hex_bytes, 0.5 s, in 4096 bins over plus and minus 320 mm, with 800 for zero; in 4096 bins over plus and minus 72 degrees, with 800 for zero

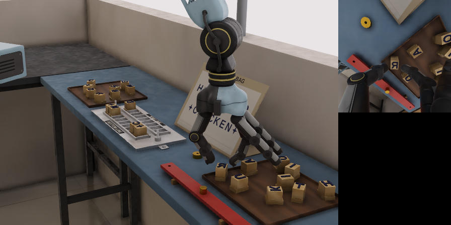R 124 473 1063, 3 100 -1, 96 -4 -27, 32, tips 0 -29 176, 30 125 157, 0 27 178, -30 125 157. Camera 535, 0 33 95, 100 0 0

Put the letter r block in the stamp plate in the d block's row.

8077FB89D800800800D168008187FF8008008008007E7800800800800
